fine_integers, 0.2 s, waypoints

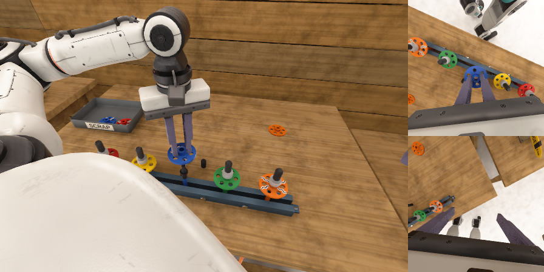R 503 -70 293, 0 0 -100, 0 -100 0, 128. L 296 345 181, 0 0 -100, -93 37 0, 23. Base. Head 49 42. Camera 125 63 515, 49 56 -67, 75 -66 0
50343,-6983,29277,-31411,2,-22,12800,29589,34520,18093,-17668,25948,10,2269,0,0,0,8545,7326

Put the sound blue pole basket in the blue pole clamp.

50344,-6980,29272,-31411,0,-21,12800,29589,34521,16992,-17671,25943,6,0,1,-1,-4,8540,7325
